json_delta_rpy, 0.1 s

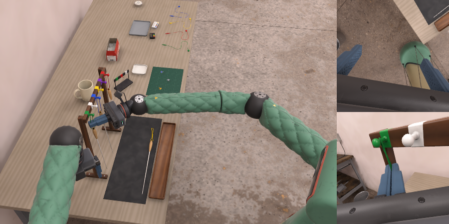R 841 402 355, -1 100 0, 100 1 0, 0. L 558 532 440, 0 0 -100, 0 -100 0, 110. Camera -73 574 1398, 58 -33 -74, -49 -87 0

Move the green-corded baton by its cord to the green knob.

{"right": {"position": {"x": -0.1, "y": -0.1, "z": -0.4}}}
